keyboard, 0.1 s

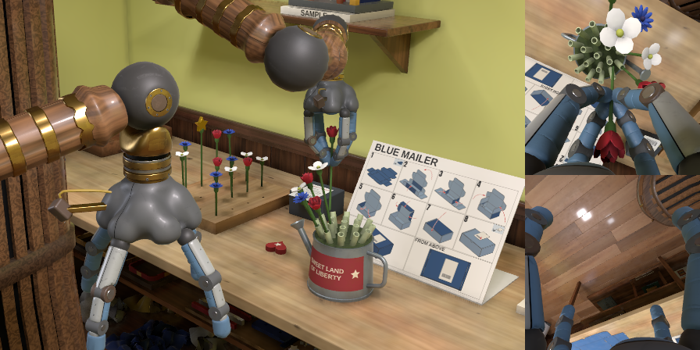R -138 489 854, 0 100 0, 49 0 87, 195, tips 0 -110 179, 109 0 179, 0 109 179, -109 0 179. L 167 520 1571, 5 99 -14, -89 -2 -45, 1, tips 0 11 177, 12 0 177, 0 -10 176, -8 -1 177. Camera 816, 1 34 94, 100 -2 0

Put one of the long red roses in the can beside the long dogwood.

L> f1 s1 x1
